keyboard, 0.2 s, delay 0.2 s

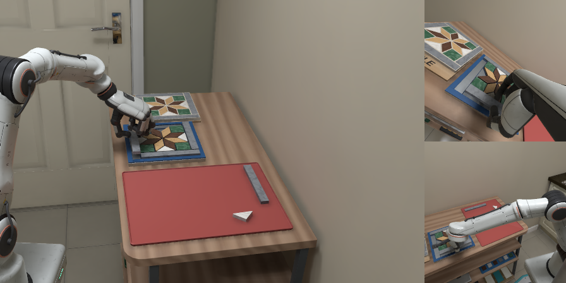R -213 853 1456, 0 100 0, 98 0 21, 7, tips 25 48 154, 25 88 157, 9 64 89, -14 61 80, -31 60 72. Base. Camera 891, 3 50 86, 100 -6 0

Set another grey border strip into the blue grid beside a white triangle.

> d1 f6 x7
